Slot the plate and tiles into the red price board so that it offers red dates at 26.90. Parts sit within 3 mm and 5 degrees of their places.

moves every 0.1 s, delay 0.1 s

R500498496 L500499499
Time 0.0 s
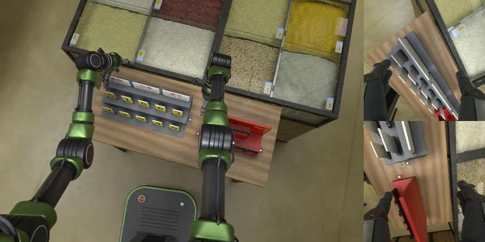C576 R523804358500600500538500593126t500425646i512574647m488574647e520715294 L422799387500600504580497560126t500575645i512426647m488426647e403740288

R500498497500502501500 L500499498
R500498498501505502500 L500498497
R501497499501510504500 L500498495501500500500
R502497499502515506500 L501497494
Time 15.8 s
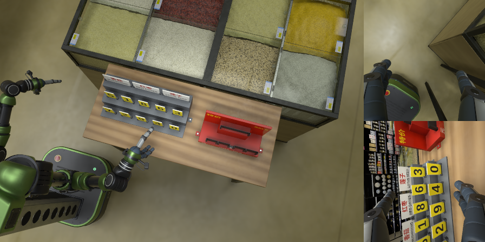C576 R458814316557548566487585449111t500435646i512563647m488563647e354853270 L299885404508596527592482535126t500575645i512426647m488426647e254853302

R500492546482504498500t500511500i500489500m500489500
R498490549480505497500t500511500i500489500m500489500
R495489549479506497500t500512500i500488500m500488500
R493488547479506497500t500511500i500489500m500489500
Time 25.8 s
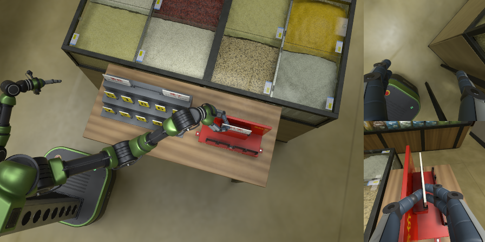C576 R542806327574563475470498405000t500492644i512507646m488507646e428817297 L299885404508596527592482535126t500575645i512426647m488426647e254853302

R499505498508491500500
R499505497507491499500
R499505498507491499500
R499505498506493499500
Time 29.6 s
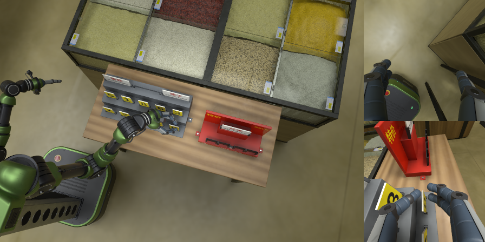C576 R482829333575564485477503403013t500484645i512514647m488514646e381849285 L299885404508596527592482535126t500575645i512426647m488426647e254853302

R497519502
hold
hold
hold
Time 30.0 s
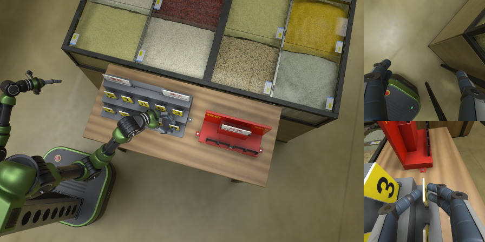C576 R481835334575564485477504403013t500484645i512514647m488514646e378850283 L299885404508596527592482535126t500575645i512426647m488426647e254853302

hold
hold
R500499499
hold
hold
R500499499
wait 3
Rt500505500i500494500m500496501
hold
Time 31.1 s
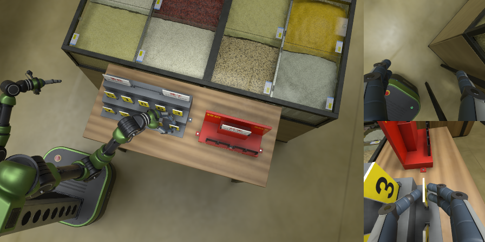C576 R482835334575564485477503403011t500485645i512513647m488513646e379850283 L299885404508596527592482535126t500575645i512426647m488426647e254853302

Rt500505500i500494500m500496500
Rt500505500i500494500m500494500
Rt500505500m500494500
Rt500500499i500499499
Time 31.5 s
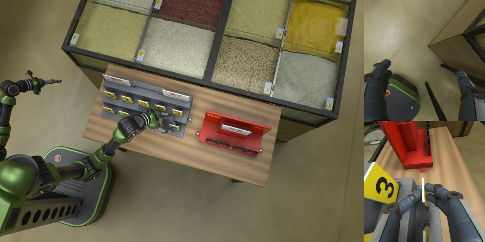C576 R482835334575564485477504403002t500490646i512508648m488509647e379850283 L299885404508596527592482535126t500575645i512426647m488426647e254853302

Rt500511494i500491495m500493496
Rt500521488i500483491m500485491
Rt500529483i500477488m500480488
Rt500527483i500478488
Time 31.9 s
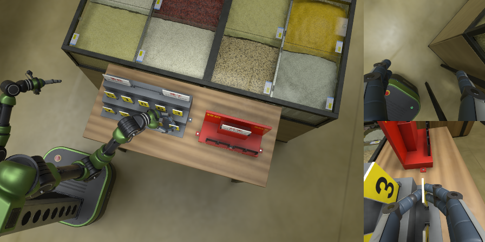C576 R482835334575564485477503403000t500492644i512507646m488507646e379850283 L299885404508596527592482535126t500575645i512426647m488426647e254853302

R499495499t500526484
R499487499
R500475499m500479489
R501464499
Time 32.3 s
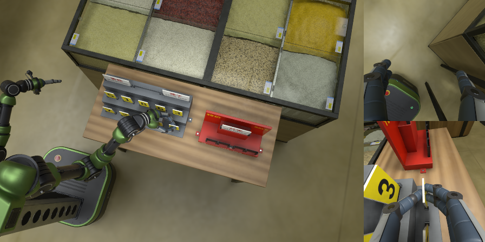C576 R482832333575564485477503403000t500492644i512507646m488507646e380849285 L299885404508596527592482535126t500575645i512426647m488426647e254853302

R508461496500501500500
R519466490
R533474484500502501500
R545481478500502501500
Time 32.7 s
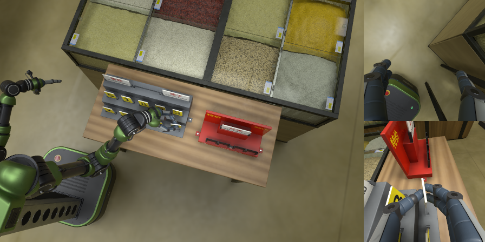C576 R487820331575564484476503403000t500492644i512507646m488507646e390845289 L299885404508596527592482535126t500575645i512426647m488426647e254853302

R553485475500502500500
R557487473500502500500t500524486i500477488m500479488
R559488473500502500500
R560488474499503499500
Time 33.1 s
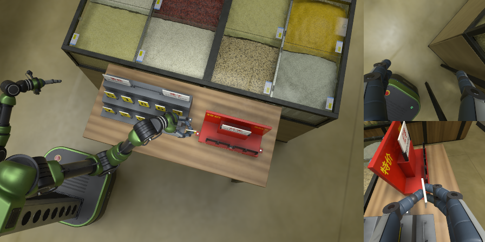C576 R507816322574565482473503404000t500492644i512507646m488507646e404839290 L299885404508596527592482535126t500575645i512426647m488426647e254853302

R561489474
R561490475500502499500
R561491475500502500500
R561492476
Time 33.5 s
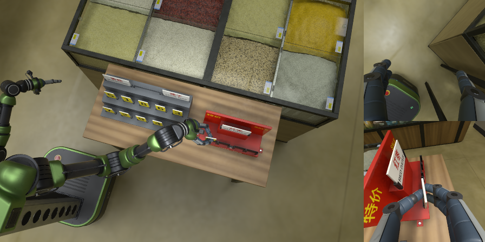C576 R527813314573565479471502404000t500492644i512507646m488507646e415832288 L299885404508596527592482535126t500575645i512426647m488426647e254853302

R562493477500501500500
R562494477500501499500
R561495478500502499500
R560496480
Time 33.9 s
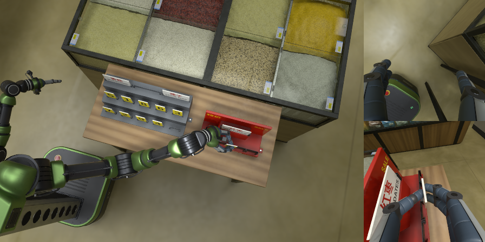C576 R549811305572565477469502405000t500492644i512507646m488507646e429820285 L299885404508596527592482535126t500575645i512426647m488426647e254853302

R556501485
R550509493
R539516500
R526518505500501499500
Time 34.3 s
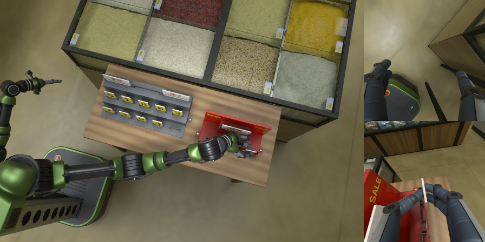C576 R570814300572565476468502405000t500492644i512507646m488507646e442801283 L299885404508596527592482535126t500575645i512426647m488426647e254853302

R514514506
R505507505500500500500
hold
hold
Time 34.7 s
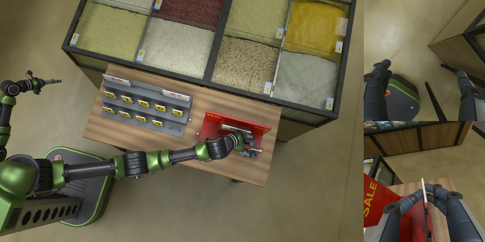C576 R574817302572565476467502406000t500492644i512507646m488507646e444797284 L299885404508596527592482535126t500575645i512426647m488426647e254853302

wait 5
Ri500477487m500478487
hold
hold
R498499499500501499500
R497500499500502499500
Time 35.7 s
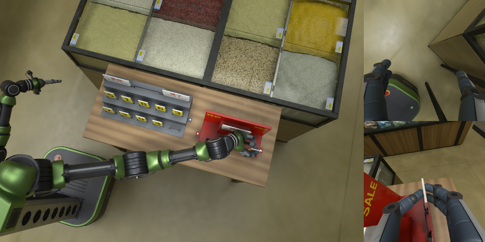C576 R574817302572565476467502406000t500492644i512507646m488507646e444797284 L299885404508596527592482535126t500575645i512426647m488426647e254853302

R497502500
R498503500
R498505499
R498506499500499499500
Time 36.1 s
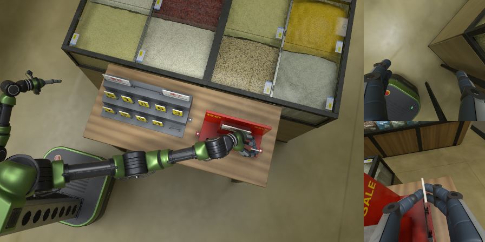C576 R574819302572564475466502406000t500492644i512507646m488507646e444798285 L299885404508596527592482535126t500575645i512426647m488426647e254853302

R499506499501497499500
R499505500502495499500t500523487
R499505500504493499500
R498505500504492499500
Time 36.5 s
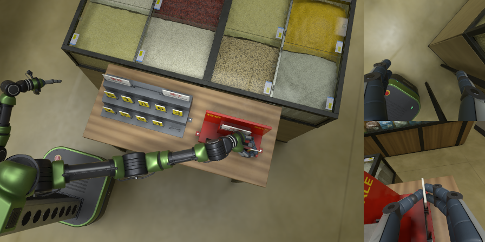C576 R574821302574564478469503405000t500492644i512507646m488507646e443799284 L299885404508596527592482535126t500575645i512426647m488426647e254853302

R499505500504492498500
R499506500504492498500
R499506499504492498500
R499506499504492499500
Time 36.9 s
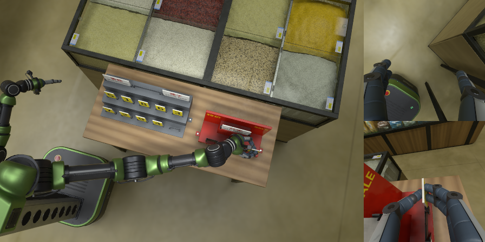C576 R574824303576563488478508403000t500492644i512506646m488507646e443801281 L299885404508596527592482535126t500575645i512426647m488426647e254853302

R499505499504493499500
R499505500
R499505500
R498506500
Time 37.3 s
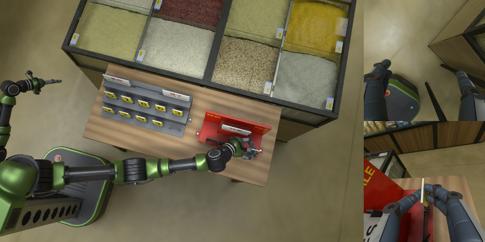C576 R574826303578563496485512402000t500491645i512506646m488507646e443802278 L299885404508596527592482535126t500575645i512426647m488426647e254853302

R498506500
R499506500
R499505500
R499505499
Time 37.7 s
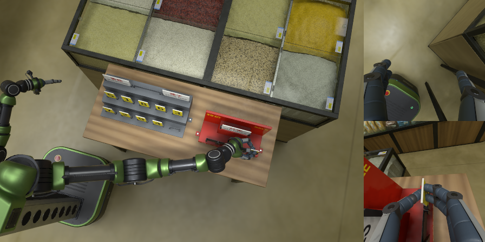C576 R574829303578563496485512402000t500491645i512506646m488507646e442802278 L299885404508596527592482535126t500575645i512426647m488426647e254853302

R499504500
hold
hold
R498499500
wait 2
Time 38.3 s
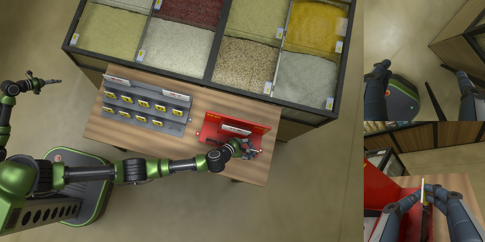C576 R574830303578563496485512402000t500491645i512506646m488507646e442802278 L299885404508596527592482535126t500575645i512426647m488426647e254853302

Rt500513494i500488495m500489495
Rt500499500i500499500m500499500
Rt500499500i500501500m500501500
Rt500498500i500503500m500503500
Rt500498500i500504500m500504500
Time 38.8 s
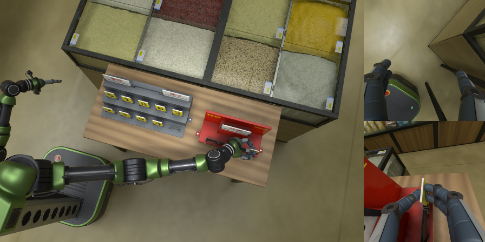C576 R574830303578563496486512402002t500489645i512508647m488508646e442802278 L299885404508596527592482535126t500575645i512426647m488426647e254853302

Rt500497500i500504500
Rm500503500
Ri500503500
Rt500499500i500503500m500502500
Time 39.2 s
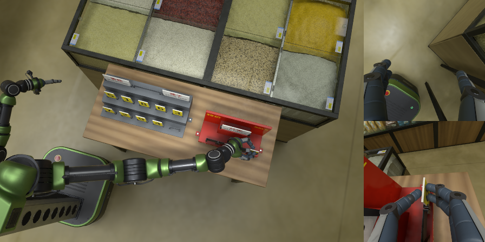C576 R574830303578563497486512402009t500486645i512512646m488512646e442803278 L299885404508596527592482535126t500575645i512426647m488426647e254853302

Rt500499500m500502500
R497494499
R494487499t500499500
R488478500
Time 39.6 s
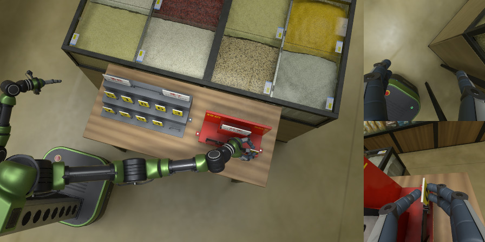C576 R574829303578563497486512402012t500485645i512514646m488514646e442803278 L299885404508596527592482535126t500575645i512426647m488426647e254853302

R480468501
R469465502
R458468503499501500500
R448478505
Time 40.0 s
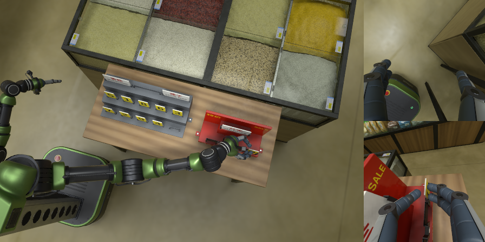C576 R564818304578563496486512402012t500484645i512514646m488514646e437812279 L299885404508596527592482535126t500575645i512426647m488426647e254853302

R440488507499501501500
R435495509499501501500
R433498509499502501500
R433499509499502501500
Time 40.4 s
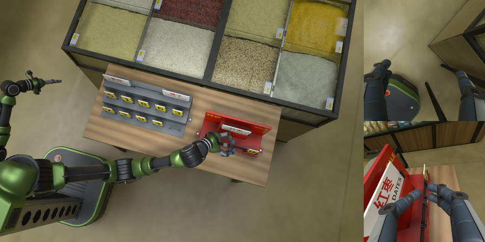C576 R543815307577563494484511402013t500484645i512514646m488514646e424826280 L299885404508596527592482535126t500575645i512426647m488426647e254853302

R433499509499502502500
R433499509
R433499509498501501500
R433499509498501501500
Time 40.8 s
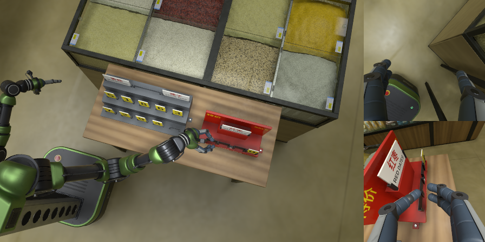C576 R520815310576564492482509402013t500484645i512514646m488514646e410837282 L299885404508596527592482535126t500575645i512426647m488426647e254853302

R433499509498502501500
R433499509
R434500510499502502500
R434501512
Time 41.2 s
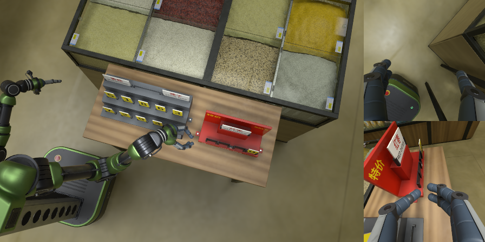C576 R499815313576564490481508402013t500484645i512514647m488514646e400843283 L299885404508596527592482535126t500575645i512426647m488426647e254853302

R435503515499501502500
R436505520498501501500
R438507524
R440509528499501501500
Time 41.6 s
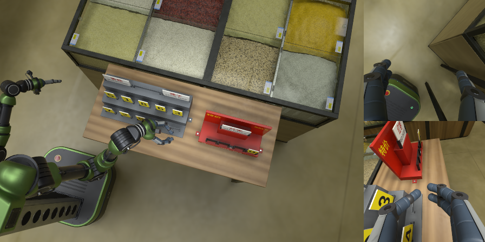C576 R474817321575565488479506402013t500484645i512514646m488514646e383849283 L299885404508596527592482535126t500575645i512426647m488426647e254853302

R443511531499501501500
R445513534499501501500
R447515537499501501500
R451515537
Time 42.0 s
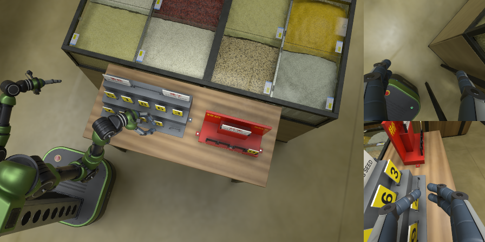C576 R454821333574566486478504403013t500484645i512514646m488514646e372851283 L299885404508596527592482535126t500575645i512426647m488426647e254853302

R455515535500501501500
R463517529
R473523521
R485527512
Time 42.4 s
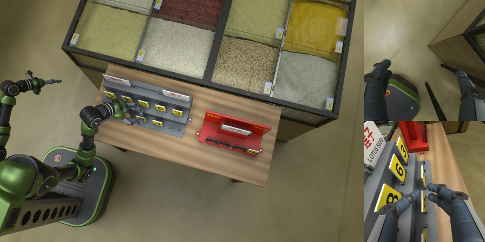C576 R441828344573566485477504403013t500484645i512514646m488514646e366852282 L299885404508596527592482535126t500575645i512426647m488426647e254853302

R494526505
R499519501
R500510499
hold
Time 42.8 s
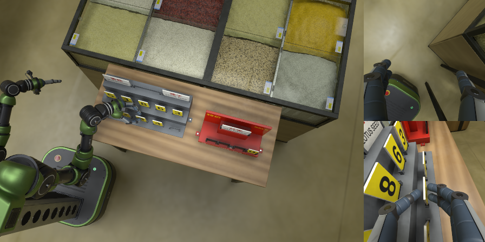C576 R439835346573566485477504403013t500484645i512514646m488514646e364852278 L299885404508596527592482535126t500575645i512426647m488426647e254853302

hold
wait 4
R501500499
hold
hold
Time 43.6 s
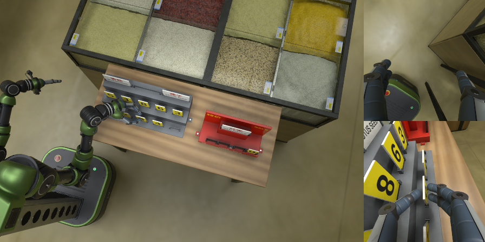C576 R440835345573566485477504403013t500484645i512514646m488514646e363852277 L299885404508596527592482535126t500575645i512426647m488426647e254853302

hold
Rt500504500i500496500m500497500
Rt500505500i500495500m500496500
hold
Rt500505500i500495500m500496500
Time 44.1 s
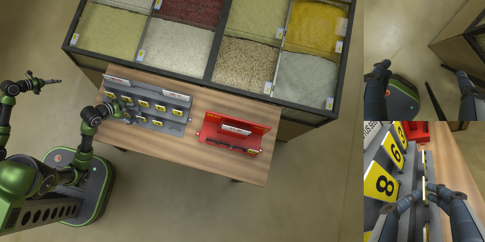C576 R440835345573566485477504403008t500487645i512512647m488512646e363852277 L299885404508596527592482535126t500575645i512426647m488426647e254853302

Rt500505500i500495500m500496500
Rt500505500i500495500
Rt500505498i500496498m500497499
Rt500515492i500488494m500489495
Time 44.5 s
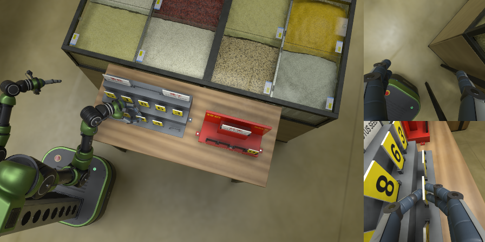C576 R440835345573566485477504403001t500491646i512508648m488509647e363852277 L299885404508596527592482535126t500575645i512426647m488426647e254853302

Rt500524484i500480489m500481490
Rt500527483i500477488m500479489
R499497500i500477488m500479489
R499491500
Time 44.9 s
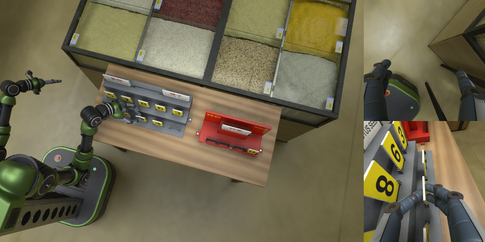C576 R440836345573566485477504403000t500493644i512508646m488508646e363852277 L299885404508596527592482535126t500575645i512426647m488426647e254853302

R499482499t500525484
R500471498
R502463495
R509463487
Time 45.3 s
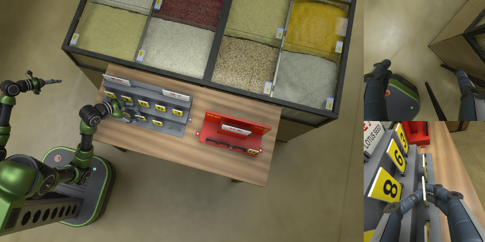C576 R440829345573566485477504403000t500493644i512508646m488508646e366852283 L299885404508596527592482535126t500575645i512426647m488426647e254853302

R516469477499501500500
R525477466
R532483458499502500500
R539486455500502500500
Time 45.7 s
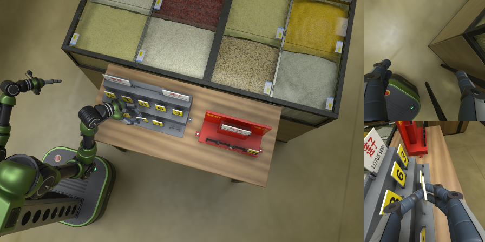C576 R445819339573566484476503403000t500493644i512508646m488508646e370851286 L299885404508596527592482535126t500575645i512426647m488426647e254853302

R544487455500502500500
R549488459500502500500
R553489463499502500500
R557491469499502500500
